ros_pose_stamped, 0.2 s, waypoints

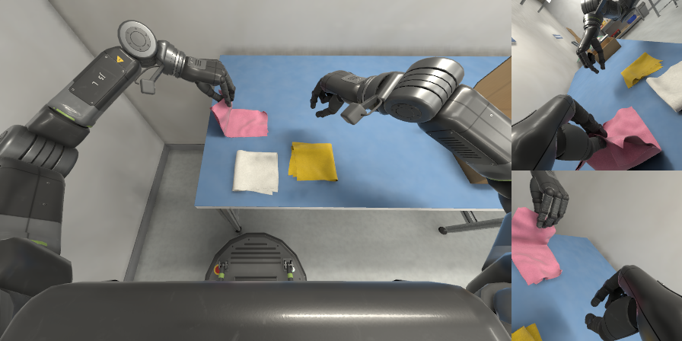R 497 -166 911, 25 14 -96, 84 46 29, 4, tips 15 33 124, 16 60 126, 6 43 74, -10 40 66, -21 39 59. L 546 85 891, 7 -34 -94, 0 94 -34, 0, tips 15 -42 125, 22 -51 126, 7 -50 126, -13 -47 122, -28 -49 109. Base. Head 0 54. Camera 141 0 1248, 45 0 -89, 0 -100 0
right_pose: {position: {x: 0.4970, y: -0.1659, z: 0.9106}, orientation: {x: 0.505, y: 0.850, z: 0.128, w: 0.073}}
right_gripper: {position: 0.0037}
right_thumb: {thumb_x: 0.0151, thumb_y: 0.0330, thumb_z: 0.1242}
right_index: {index_x: 0.0158, index_y: 0.0600, index_z: 0.1257}
right_middle: {middle_x: 0.0061, middle_y: 0.0434, middle_z: 0.0745}
right_ring: {ring_x: -0.0095, ring_y: 0.0396, ring_z: 0.0663}
right_little: {little_x: -0.0211, little_y: 0.0388, little_z: 0.0594}
left_pose: {position: {x: 0.5461, y: 0.0848, z: 0.8909}, orientation: {x: -0.004, y: 0.984, z: -0.175, w: 0.037}}
left_gripper: {position: 0.0000}
left_thumb: {thumb_x: 0.0151, thumb_y: -0.0419, thumb_z: 0.1250}
left_index: {index_x: 0.0221, index_y: -0.0513, index_z: 0.1260}
left_middle: {middle_x: 0.0074, middle_y: -0.0504, middle_z: 0.1256}
left_ring: {ring_x: -0.0128, ring_y: -0.0469, ring_z: 0.1219}
left_little: {little_x: -0.0279, little_y: -0.0490, little_z: 0.1094}
base: {forward: 0.0000, left: 0.0000, turn_left: 0.000}
head: {pan: 0.000, tilt: 0.948}

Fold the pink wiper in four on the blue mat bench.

right_pose: {position: {x: 0.4970, y: -0.1660, z: 0.9106}, orientation: {x: 0.505, y: 0.850, z: 0.128, w: 0.073}}
right_gripper: {position: 0.0036}
right_thumb: {thumb_x: 0.0152, thumb_y: 0.0327, thumb_z: 0.1243}
right_index: {index_x: 0.0161, index_y: 0.0605, index_z: 0.1257}
right_middle: {middle_x: 0.0060, middle_y: 0.0439, middle_z: 0.0742}
right_ring: {ring_x: -0.0095, ring_y: 0.0397, ring_z: 0.0665}
right_little: {little_x: -0.0210, little_y: 0.0392, little_z: 0.0591}
left_pose: {position: {x: 0.5458, y: 0.0674, z: 0.8911}, orientation: {x: 0.001, y: 0.994, z: -0.110, w: 0.027}}
left_gripper: {position: 0.0001}
left_thumb: {thumb_x: 0.0217, thumb_y: -0.0852, thumb_z: 0.0986}
left_index: {index_x: 0.0179, index_y: -0.0244, index_z: 0.1120}
left_middle: {middle_x: 0.0050, middle_y: -0.0384, middle_z: 0.1191}
left_ring: {ring_x: -0.0128, ring_y: -0.0473, ring_z: 0.1215}
head: {pan: 0.000, tilt: 0.946}
